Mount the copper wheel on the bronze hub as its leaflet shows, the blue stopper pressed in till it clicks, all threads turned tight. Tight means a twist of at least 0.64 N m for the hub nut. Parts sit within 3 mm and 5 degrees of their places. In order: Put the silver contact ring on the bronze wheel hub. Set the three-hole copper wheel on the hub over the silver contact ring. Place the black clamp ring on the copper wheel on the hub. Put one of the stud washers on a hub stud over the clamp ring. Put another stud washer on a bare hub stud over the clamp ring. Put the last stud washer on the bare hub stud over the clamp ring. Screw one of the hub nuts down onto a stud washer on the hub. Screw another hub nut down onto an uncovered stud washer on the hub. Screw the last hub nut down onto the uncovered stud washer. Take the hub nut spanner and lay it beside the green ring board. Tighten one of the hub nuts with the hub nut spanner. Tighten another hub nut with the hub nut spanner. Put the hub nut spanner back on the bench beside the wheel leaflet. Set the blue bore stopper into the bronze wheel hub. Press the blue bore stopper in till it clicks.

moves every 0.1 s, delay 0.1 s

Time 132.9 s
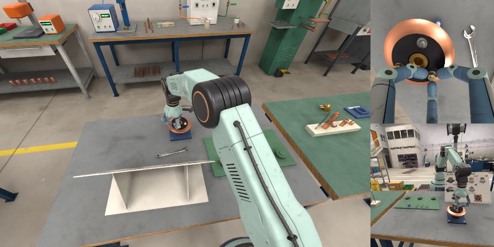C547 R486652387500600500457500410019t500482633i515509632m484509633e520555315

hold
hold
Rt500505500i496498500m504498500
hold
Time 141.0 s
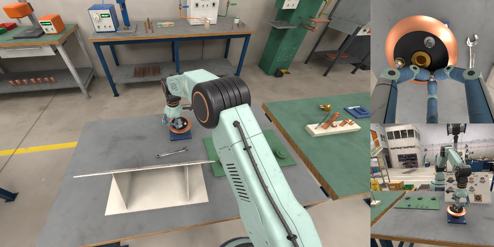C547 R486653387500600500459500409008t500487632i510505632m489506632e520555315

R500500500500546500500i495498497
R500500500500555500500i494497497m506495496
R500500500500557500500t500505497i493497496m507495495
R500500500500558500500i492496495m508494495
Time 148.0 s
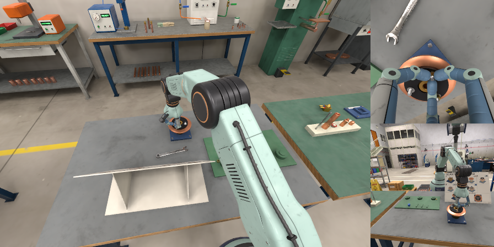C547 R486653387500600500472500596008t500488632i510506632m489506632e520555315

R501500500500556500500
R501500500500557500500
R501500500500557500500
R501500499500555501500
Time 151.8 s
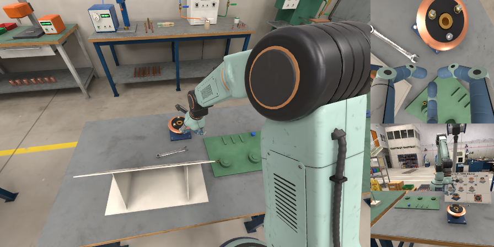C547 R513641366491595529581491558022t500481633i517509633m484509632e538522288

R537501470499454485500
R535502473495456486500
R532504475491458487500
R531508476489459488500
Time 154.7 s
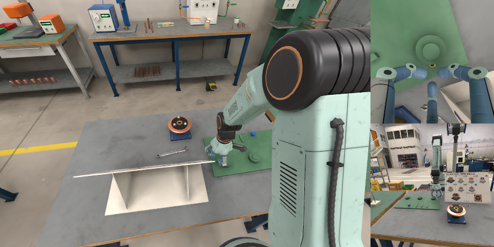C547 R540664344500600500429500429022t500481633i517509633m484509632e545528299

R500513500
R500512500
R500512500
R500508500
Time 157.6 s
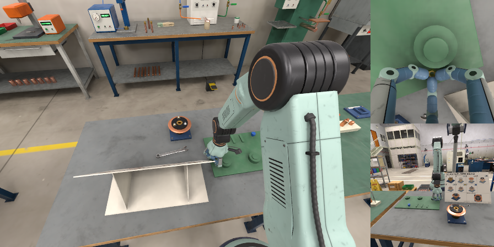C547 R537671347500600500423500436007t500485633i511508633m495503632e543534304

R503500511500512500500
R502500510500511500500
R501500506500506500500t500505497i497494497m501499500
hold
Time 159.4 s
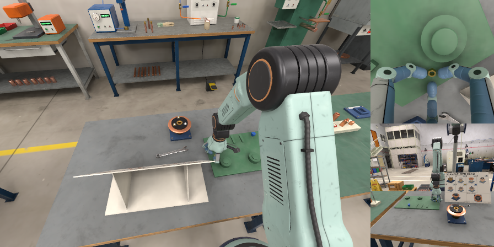C547 R538671352500600500413500450022t500481633i517510633m484509632e543535306

R500498500
hold
hold
hold
R501500500500508500500
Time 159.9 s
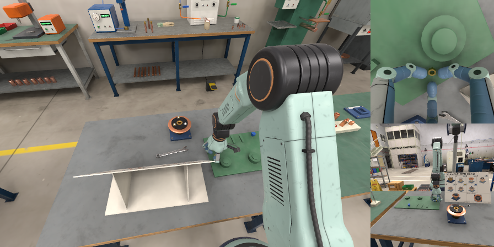C547 R538671352500600500413500450022t500481633i517510633m484509632e543535306

R502501499500516500500
R503502499500522500500
R503502498500526500500
R503501498500523500500
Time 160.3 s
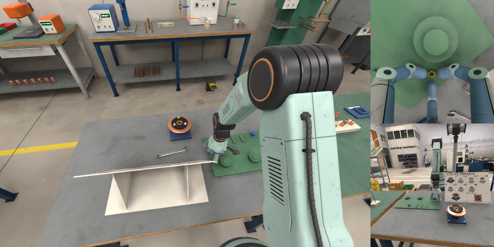C547 R539671352500600500403500474022t500481633i517510633m484509632e544535306

R502501499500517500500
R501501500500509500500
hold
hold
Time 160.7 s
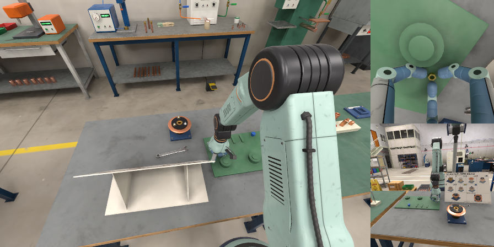C547 R540671351500600500400500495022t500481633i517510633m484509632e544535306

Rt500505500i495497500m504498500
hold
Rt500505500m504498500
Rt500504500i495497500m504498500
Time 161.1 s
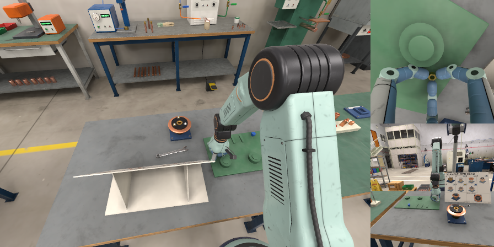C547 R540671351500600500400500495013t500486633i513508633m487507632e544535306

Rt500504500i495497500m504498500
Rt500500499i499499500m504498500
Rt500501498i497498497m502499498
Rt500503497i495497495m505497496
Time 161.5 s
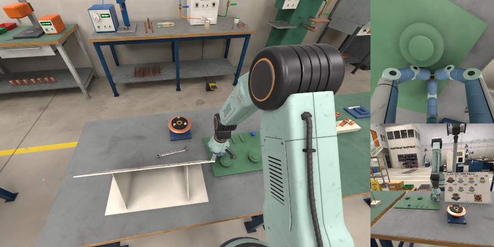C547 R540671351500600500400500495009t500487633i511506634m489506633e544535306

Ri494497495
Ri496498497m503498497
hold
hold
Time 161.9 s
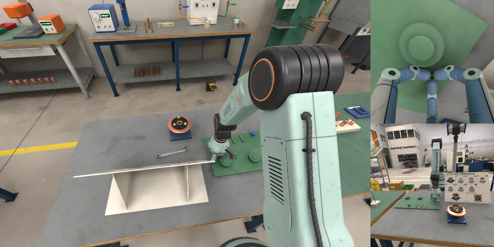C547 R540671351500600500400500495008t500488632i510506632m489506632e544535306

R500489500m503498498
R500477500
R498465501501498500500
R496457504502495501500
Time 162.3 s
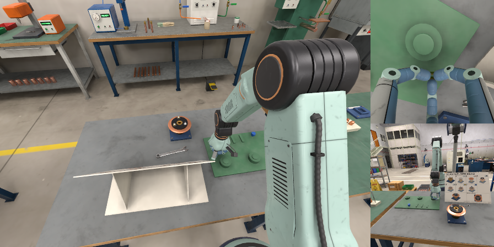C547 R539662351500600501400500494008t500488632i510506632m489506632e545530300

R490454510505488501500
R483457516508480501500m504498498
R477467522511473500500i496498497
R473480527514468499500t500503498i495497497m505497497
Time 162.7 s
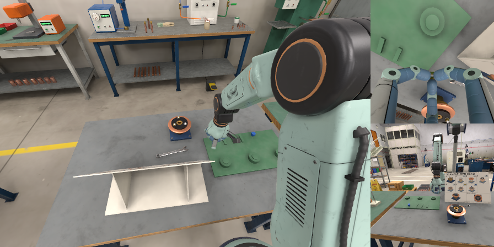C547 R533645358497599512406501467007t500488632i510506632m490506632e544522289

R469489531514464497500
R468495532511462494500
R466500534505461492500
R465502536499460490500
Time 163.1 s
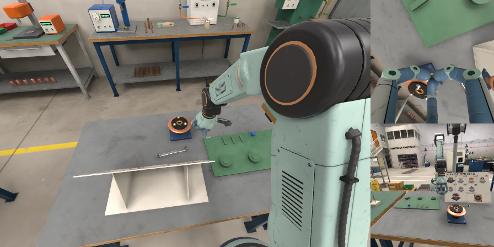C547 R518641373494597524439515422007t500488632i510506632m490506632e539525293

R467503535493462490500
R470504531489465492500
R473505528488468494500
R476506525489472495500
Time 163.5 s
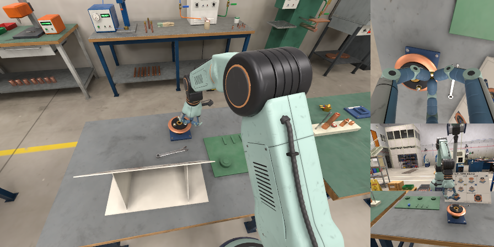C547 R505643386498600507491506401007t500488632i510506632m490506632e531541309

R485511516494482497500
R493515508498491499500
R498509502
hold
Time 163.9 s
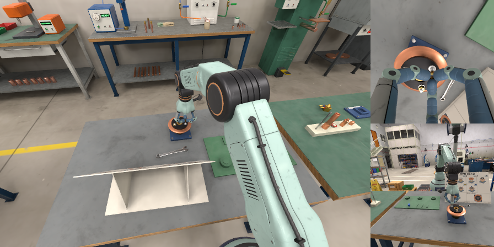C547 R501648390500600500509500400007t500488632i510506632m490506632e527550315

R500500500
hold
hold
R500502500
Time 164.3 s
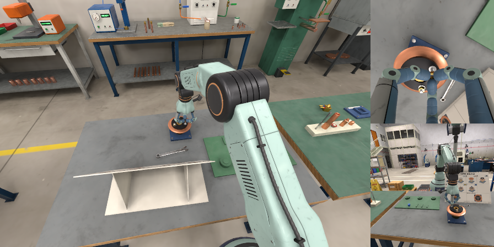C547 R501648390500600500509500400007t500488632i510506632m490506632e527550315

R500505500
R500506500
R500506500
hold
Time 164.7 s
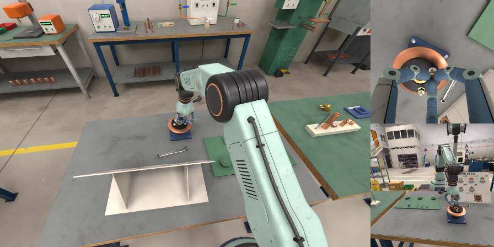C547 R501649390500600501509501400008t500487632i510505632m490505631e527551316

hold
hold
hold
R500502501t500505497i496499498
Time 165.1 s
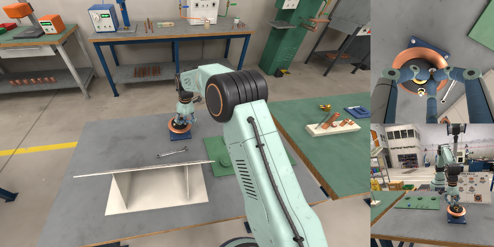C547 R501650390500600501509501400008t500487632i510505631m490505631e527551316

hold
R499502501
R499502500
R499502499
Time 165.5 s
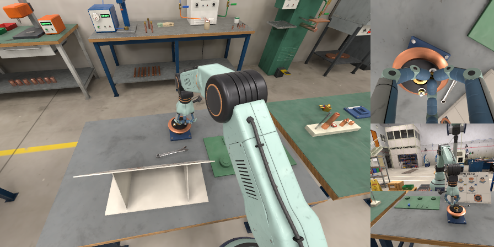C547 R500650391500600501509501400008t500488632i510505631m490505631e527551316

R499502498
hold
R500502498
hold
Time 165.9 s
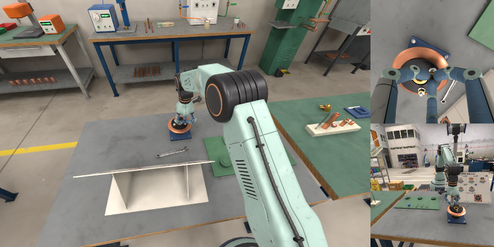C547 R500650390500600500509500400008t500487632i510505631m490505631e527551315

R501502499
Rt500503498i498499500m502498498
R501500500
R501500501
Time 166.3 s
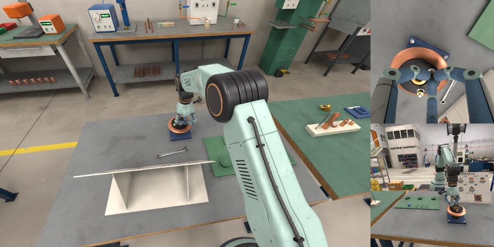C547 R501650390500600500509500400007t500488632i510506632m490505632e527551315

hold
R501500502
R500500502
Rt500502498i498498498m504497497
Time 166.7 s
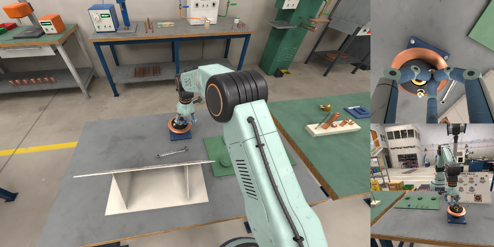C547 R501650390500600500509500400007t500489632i510506633m489506632e527551316

Rt500502498i497498498
R499500500t500503498i496497497m505496496
Rm506496496
R500500500i497498498m505496497
Rt500501499i498498498m504497497
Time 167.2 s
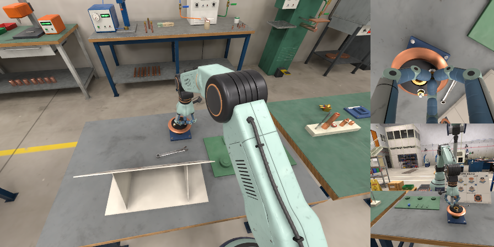C547 R501650390500600500509500400007t500489632i510506633m489506632e527551316

hold
hold
R500501500
R500502500t500502499
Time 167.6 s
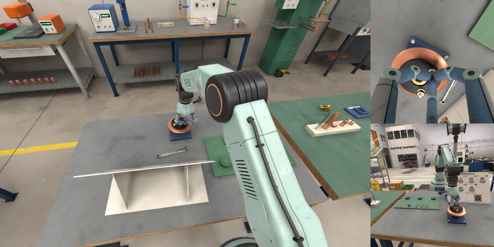C547 R501650390500600500509500400007t500488632i510506632m489506632e527551316

hold
Ri497499498
Ri496498498m505497497
Rt500503498m505496496
R500501500499504500500t500504498i494497496m507496495
R500501501499523500500t500505497i493496495m508495494
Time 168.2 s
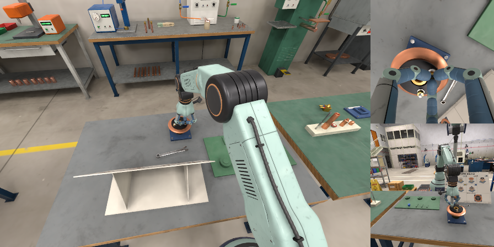C547 R501651390500600500508500400007t500488632i510505632m489506632e527551316

R500501501500543500500
R500501500500553500500i492496495
R500501500500556501500
R500502500500555501500
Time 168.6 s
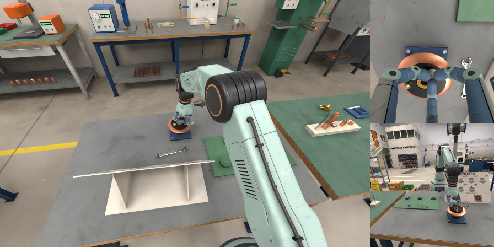C547 R501651390500600500447500415007t500489632i510506632m489506632e527551316

R500501501500554500500
R500501501500555500500
R500501501500555500500
R500502501500554500500
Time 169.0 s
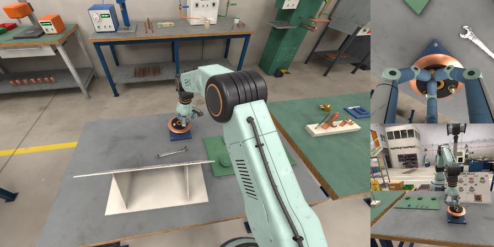C547 R501651390500600500402500482007t500489632i510506632m489506632e527551316

R500502501500555500500
R500501501500556501500
R500501501500554501500
R500502501500555500500
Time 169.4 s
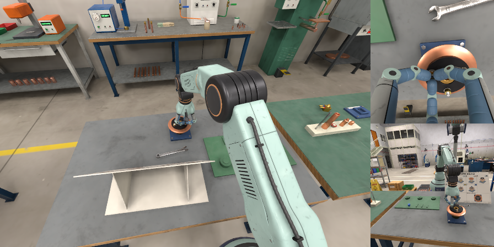C547 R501651390500600500421500561007t500489632i510506632m489506632e527551316

R500502501500555500500
R500501501500555500500
R500501501500555500500
R500502501500554501500
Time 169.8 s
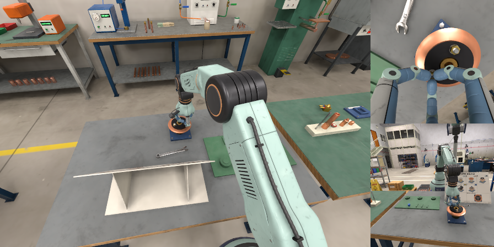C547 R501651390500600500491500600007t500488632i510505632m489505632e527552316

R500502501500555501500
R500501501500555500500
R500501501500555500500
R500502501500554500500
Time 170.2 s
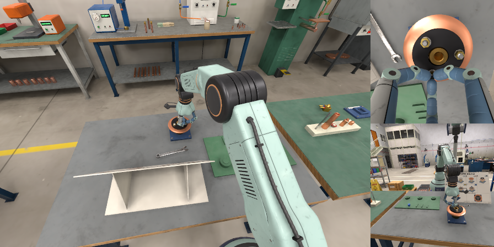C547 R501651390500600500568500573007t500488632i510505632m489505632e527552316

R500502500500554500500
R500502500500555500500
R500502500500555500500
R500502500500555500500
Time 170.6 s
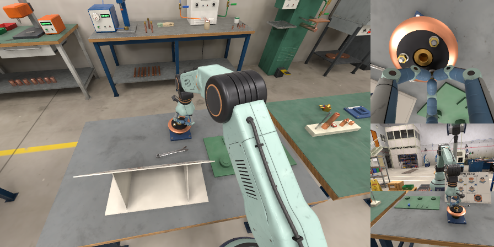C547 R501651390500600500600500500007t500488632i510505632m489505632e527552316

R500502500500555500500
R500502500500554500500
R500502500500551500500i491497494m509496493
R500501501500532500500
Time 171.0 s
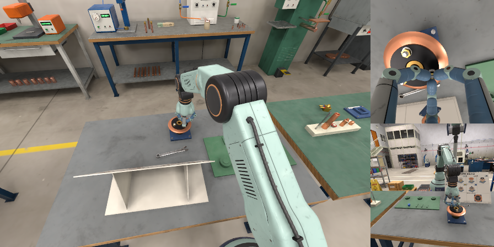C547 R501651390500600500568500426007t500488632i510505632m489505632e527552316

R500501501500511500500
hold
hold
Rt500503498i493498496m507496495
R500501500500495500500t500501500i498499499m502499499
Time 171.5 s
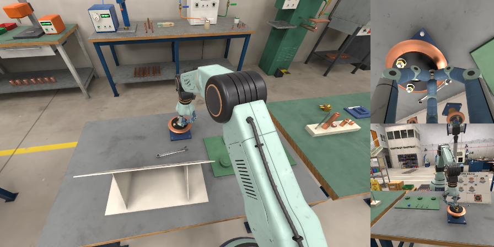C547 R501651390500600500553500415007t500489632i510506632m489506632e527552316

R500502500500475500500t500499500i501500500m499501500
R500502500500454500500t500497500i503502500m497502500
R500502500500444500500t500495500i505503500m496503500
R500501500500443500500m497502500
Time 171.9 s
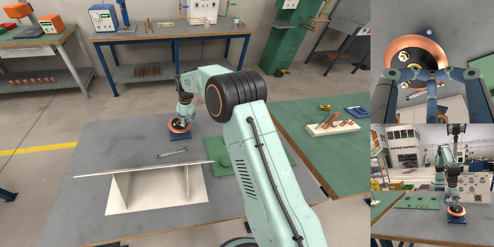C547 R501651390500600500586500448011t500487632i511507632m488507632e527552316

R500500500500443500500t500497500i503502500
R500500500500442500500
R500500500500442500500m499501500
R500500500500442499500t500499501m499501501
